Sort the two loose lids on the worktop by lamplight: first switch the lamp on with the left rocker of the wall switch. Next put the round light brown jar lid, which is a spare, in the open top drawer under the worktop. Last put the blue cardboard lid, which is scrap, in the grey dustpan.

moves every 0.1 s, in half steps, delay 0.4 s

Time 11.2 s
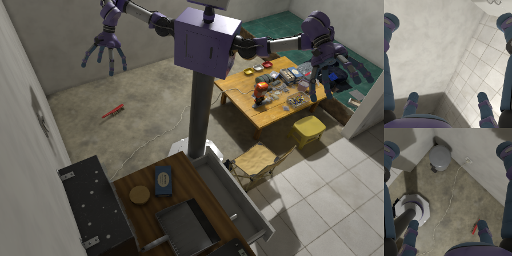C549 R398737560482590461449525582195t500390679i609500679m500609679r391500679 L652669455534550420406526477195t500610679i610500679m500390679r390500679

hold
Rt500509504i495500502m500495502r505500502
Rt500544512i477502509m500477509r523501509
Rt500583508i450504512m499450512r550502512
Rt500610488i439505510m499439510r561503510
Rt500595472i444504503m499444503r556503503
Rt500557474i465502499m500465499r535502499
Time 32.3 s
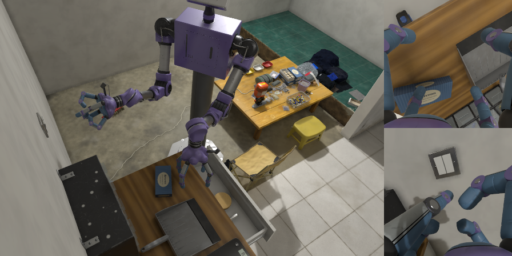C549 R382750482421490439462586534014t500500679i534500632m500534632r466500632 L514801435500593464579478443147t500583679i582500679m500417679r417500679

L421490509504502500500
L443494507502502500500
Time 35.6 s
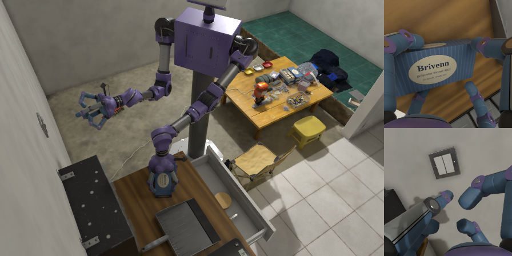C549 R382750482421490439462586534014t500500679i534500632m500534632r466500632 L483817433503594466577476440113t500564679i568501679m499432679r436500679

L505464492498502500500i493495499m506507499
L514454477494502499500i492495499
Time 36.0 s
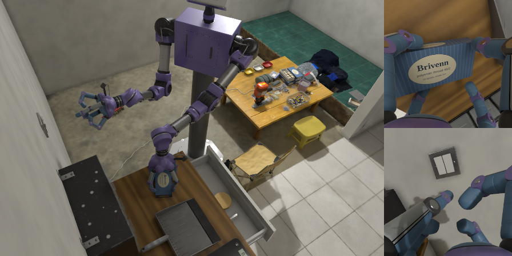C549 R382750482421490439462586534014t500500679i534500632m500534632r466500632 L483815433503594466577476440113t500565679i568500679m499432679r435500679

L545458430484506500500i491495499m506509499
L552466423482508500500
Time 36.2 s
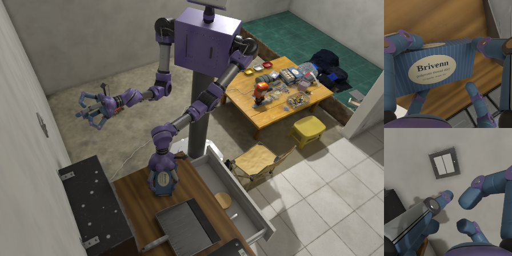C549 R382750482421490439462586534014t500500679i534500632m500534632r466500632 L483812433503594465576475440113t500565679i568500679m499432679r434500679

L556470417480508502500i490495499m506510499
L556474417478508502500i490495498m506510498
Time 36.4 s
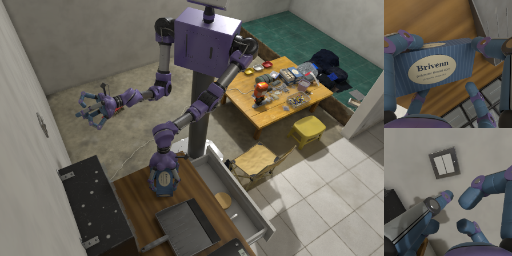C549 R382750482421490439462586534014t500500679i534500632m500534632r466500632 L486806429502593462575474440113t500565679i568500679m500432679r434500679

L556478417478508502500i489495498
L556486417476508502500i489494498m506511498
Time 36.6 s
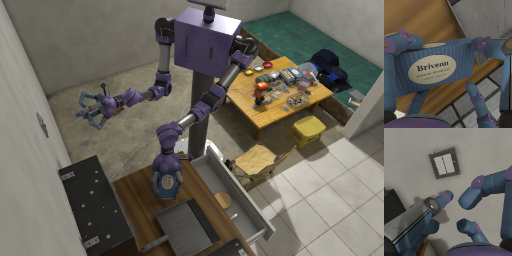C549 R382750482421490439462586534014t500500679i534500632m500534632r466500632 L492801419501590456574470440113t500565679i568500679m500432679r434500679

L556492417476508502500
L551500425476508500500i489493499
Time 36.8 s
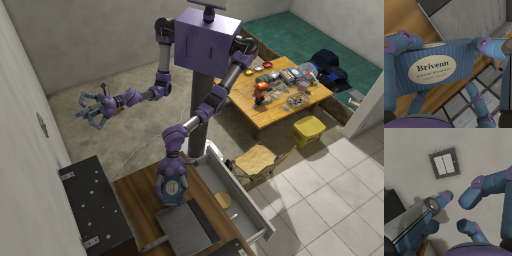C549 R382750482421490439462586534014t500500679i534500632m500534632r466500632 L496798412499587451572467439113t500565679i568501679m500432679r434500679

L546506434478506500500
L535512451482504500500m507511498
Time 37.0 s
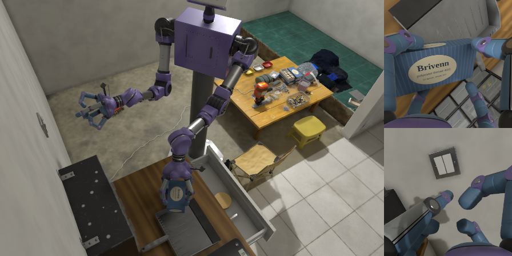C549 R382750482421490439462586534014t500500679i534500632m500534632r466500632 L502795403497583444571462440113t500565679i567501679m499433679r434500679

L523512466486504501500i489492499
L512510483m507512499
